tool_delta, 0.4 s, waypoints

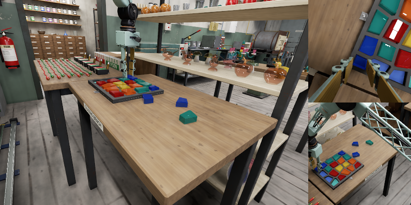R -151 227 1008, 0 100 0, -60 0 -80, 42. Camera 1073, 2 38 92, 100 -6 0

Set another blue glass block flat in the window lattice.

R500500497500500500515
